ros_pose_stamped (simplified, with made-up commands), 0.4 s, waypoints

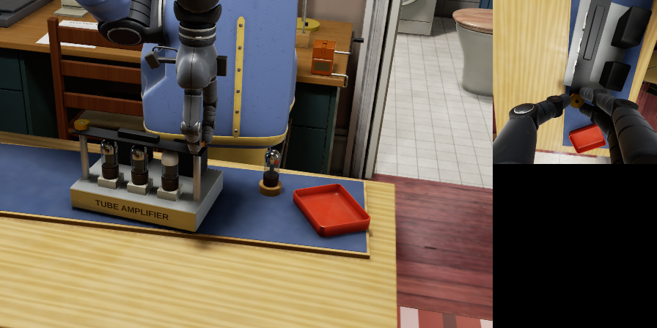R 684 -23 193, 0 1 -100, -99 11 0, 14, tips 0 -18 176, 15 17 178, -15 19 178. Camera 1725 33 725, -87 3 -49, 1 100 5
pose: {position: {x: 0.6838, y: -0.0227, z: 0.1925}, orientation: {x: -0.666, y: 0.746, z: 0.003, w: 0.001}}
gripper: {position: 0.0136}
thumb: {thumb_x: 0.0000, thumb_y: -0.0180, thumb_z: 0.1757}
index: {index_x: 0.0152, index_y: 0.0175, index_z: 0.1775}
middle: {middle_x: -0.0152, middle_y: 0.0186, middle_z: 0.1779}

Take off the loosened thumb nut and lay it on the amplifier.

pose: {position: {x: 0.6826, y: -0.0219, z: 0.1927}, orientation: {x: -0.907, y: 0.422, z: 0.003, w: 0.003}}
gripper: {position: 0.0003}
thumb: {thumb_x: 0.0000, thumb_y: -0.0069, thumb_z: 0.1714}
index: {index_x: 0.0152, index_y: 0.0076, index_z: 0.1744}
middle: {middle_x: -0.0152, middle_y: 0.0086, middle_z: 0.1746}
